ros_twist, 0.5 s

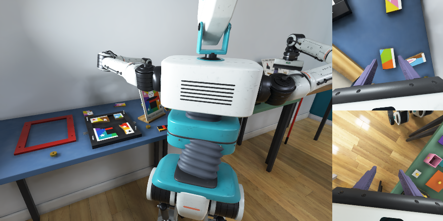R 450 -400 1029, 0 0 -100, 43 90 0, 74. L 476 398 860, 0 0 -100, 87 50 0, 70. Base. Camera -632 0 1323, 89 20 -42, 24 -97 3

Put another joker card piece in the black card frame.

right_twist: {linear: {x: 0.000, y: 0.000, z: 0.000}, angular: {x: 0.00, y: 0.00, z: 0.00}}
right_gripper: {position: 0.074}
left_twist: {linear: {x: 0.001, y: 0.001, z: -0.042}, angular: {x: 0.01, y: -0.01, z: 0.00}}
left_gripper: {position: 0.059}
cmd_vel: {linear: {x: 0.000, y: 0.000}, angular: {z: 0.000}}
